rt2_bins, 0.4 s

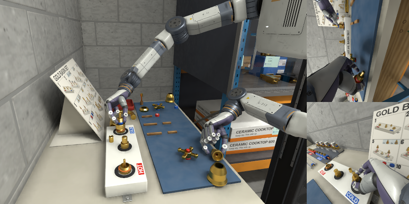R 659 -103 87, -18 73 -65, 96 27 3, 7, tips 16 31 124, 16 61 126, 7 45 63, -10 43 56, -22 42 51. L 346 68 27, 18 70 -69, -97 25 0, 21, tips 15 -22 124, 15 -72 125, 6 -44 75, -10 -40 66, -22 -39 59. Base. Camera 680 586 416, -20 -92 -35, -98 21 2

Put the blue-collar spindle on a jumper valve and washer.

0 128 128 128 128 128 128 209 127 112 130 127 144 130 128 129 129 128 128 129 128 127 129 128 128 128 128 128 128 221 128 124 128 128 131 128 128 128 128 128 128 128 128 128 128 128 128 128
